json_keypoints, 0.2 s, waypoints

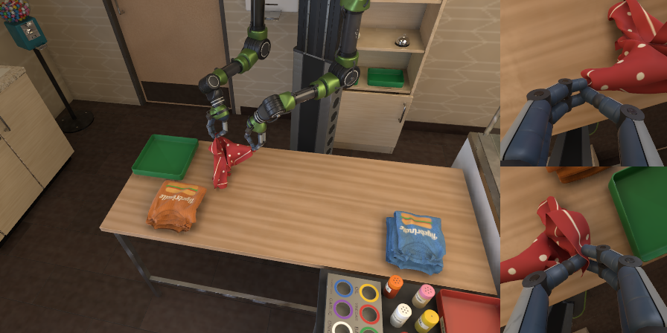R 509 -135 176, 35 -1 -94, 18 -98 7, 0, tips 0 -5 140, 12 5 144, -12 7 144. L 444 35 155, 24 2 -97, 10 -100 1, 0, tips 0 4 141, 12 -4 144, -12 -3 143. Base. Camera 1240 780 1190, -49 -48 -73, -65 76 -6
{"right": {"points": [467.7, -134.5, 288.8, 507.6, -125.5, 175.5, 511.2, -145.2, 177.0], "thumb": [0.0, -4.6, 140.3], "index": [11.5, 5.4, 143.8], "middle": [-11.5, 6.9, 143.9]}, "left": {"points": [415.4, 33.0, 271.3, 444.6, 25.2, 154.7, 442.6, 45.1, 154.6], "thumb": [0.0, 4.5, 140.7], "index": [11.5, -3.9, 143.7], "middle": [-11.5, -3.2, 143.4]}, "base": [0.0, 0.0, 0.000]}

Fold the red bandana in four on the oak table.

{"right": {"points": [435.5, -136.5, 314.9, 476.7, -127.4, 202.1, 479.8, -147.1, 203.4], "thumb": [0.0, 13.8, 129.2], "index": [11.5, -11.1, 135.3], "middle": [-11.5, -11.1, 134.6]}, "left": {"points": [410.6, 68.9, 307.3, 442.2, 61.5, 191.4, 440.4, 81.4, 191.4], "thumb": [0.0, -15.4, 128.5], "index": [11.5, 13.5, 134.4], "middle": [-11.5, 13.4, 134.2]}, "base": [0.1, 0.3, 0.000]}
